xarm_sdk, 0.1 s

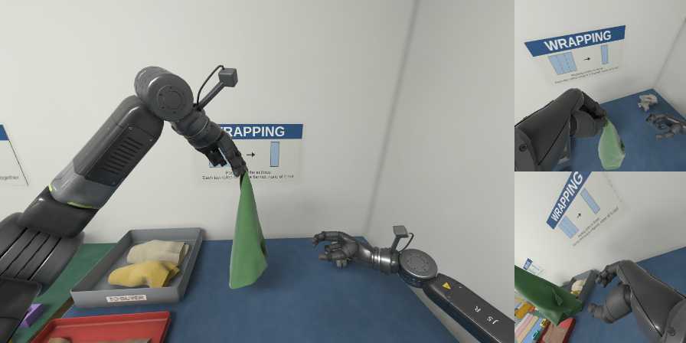R 529 -210 1051, -1 98 -21, 100 1 1, 40, tips 15 19 124, 23 75 126, 7 74 125, -10 40 66, -21 39 60. L 527 13 1298, 0 -50 -86, -100 -1 0, 0, tips 18 -47 123, 25 -52 126, 5 -38 120, -10 -43 56, -22 -42 51. Base. Head -3 16. Camera 106 -7 1432, 95 -5 -31, -5 -100 0
right.set_servo_cartesian([529.1, -210.2, 1050.7, 177.9, -78.0, 92.5])
right.set_gripper_position(358)
right.move_thumb(15.4, 19.0, 124.2)
right.move_index(23.3, 74.7, 125.6)
right.move_middle(6.6, 74.0, 125.1)
right.move_ring(-10.1, 40.2, 66.1)
right.move_little(-21.1, 38.7, 59.6)
left.set_servo_cartesian([526.6, 13.1, 1297.6, 179.9, -30.1, -89.5])
left.set_gripper_position(0)
left.move_thumb(17.6, -47.5, 123.0)
left.move_index(25.4, -52.3, 126.2)
left.move_middle(5.0, -37.7, 119.9)
left.move_ring(-10.1, -43.4, 55.7)
left.move_little(-21.9, -41.8, 51.0)
base.move(0.0, 0.0, 0.0)
head.move(-3.0, 16.0)

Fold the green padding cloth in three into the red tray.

right.set_servo_cartesian([529.1, -210.2, 1050.7, 177.9, -78.1, 92.5])
right.set_gripper_position(359)
right.move_thumb(15.2, 18.7, 124.3)
right.move_index(23.2, 74.7, 125.6)
right.move_middle(6.4, 74.5, 125.9)
right.move_ring(-10.2, 40.3, 66.3)
right.move_little(-20.7, 38.6, 59.7)
left.set_servo_cartesian([526.5, 13.1, 1297.7, 179.9, -30.1, -89.5])
left.move_thumb(20.8, -80.2, 103.0)
left.move_index(17.3, -30.3, 115.8)
left.move_middle(4.1, -30.8, 115.1)
left.move_ring(-10.0, -42.9, 55.8)
left.move_little(-21.4, -41.5, 51.0)
